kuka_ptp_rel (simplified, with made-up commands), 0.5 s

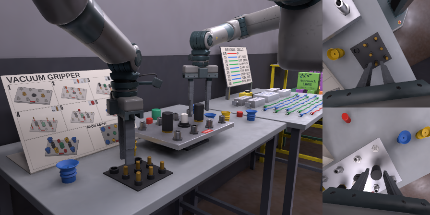R joints 84 26 -103 120 -103 80 -45, 469 -64 117, 0 -1 -100, -62 -78 0, 53. L joints 89 70 -123 131 66 -65 -46, 394 372 63, 0 0 -100, -93 37 0, 30. Torso joints 821. Base. Camera -118 797 340, 66 -72 -21, -74 -68 0

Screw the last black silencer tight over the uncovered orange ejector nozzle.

R: PTP_REL {A1 3.30, A2 -0.54, A3 -4.01, A4 0.29, A5 0.89, A6 -4.04, A7 -55.32}
